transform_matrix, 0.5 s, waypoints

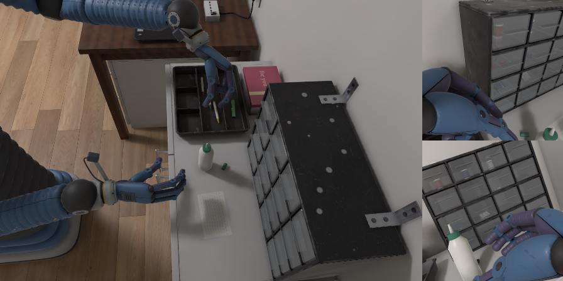R 782 -181 70, 72 64 -28, 70 -67 26, 75, tips 14 -3 142, 23 87 142, 6 87 142, -11 87 137. L 913 -46 182, -12 -68 -72, -98 18 0, 11, tips 16 -23 144, 15 -62 142, 6 -35 79, -9 -31 71. Camera 815 -547 799, 11 52 -85, 99 -11 6
right matrix: 0.022 0.697 0.716 0.782 0.383 -0.668 0.638 -0.181 0.923 0.260 -0.282 0.070; gripper: 0.075; thumb: 0.014 -0.003 0.142; index: 0.023 0.087 0.142; middle: 0.006 0.087 0.142; ring: -0.011 0.087 0.137
left matrix: -0.128 -0.984 -0.124 0.913 -0.708 0.178 -0.683 -0.046 0.694 0.000 -0.720 0.182; gripper: 0.011; thumb: 0.016 -0.023 0.144; index: 0.015 -0.062 0.142; middle: 0.006 -0.035 0.079; ring: -0.009 -0.031 0.071

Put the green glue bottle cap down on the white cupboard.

done
